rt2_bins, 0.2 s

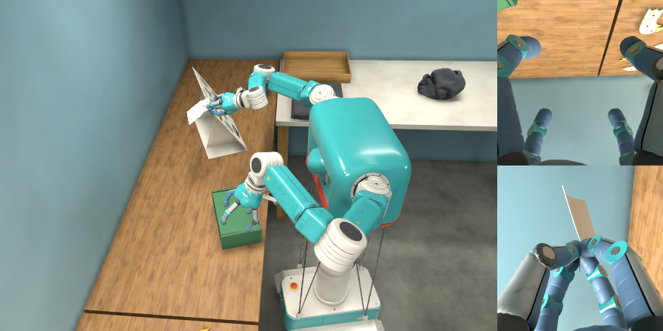R 492 -326 1181, 84 -40 -37, 5 72 -69, 0, tips 0 -5 123, 7 0 122, 0 6 122, -6 0 123. L 439 250 1173, 42 0 -91, -52 82 -25, 90, tips 0 52 124, 51 0 123, 0 -51 123, -52 0 123. Base. Camera 462 1056 2102, -6 -74 -67, -99 11 -4

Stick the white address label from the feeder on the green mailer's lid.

0 128 128 143 128 128 128 254 128 128 128 128 128 128 128 128 128 128 128 128 128 128 143 128 128 128 73 128 128 128 128 128 128 128 128 128 128 128 128 128 128 128
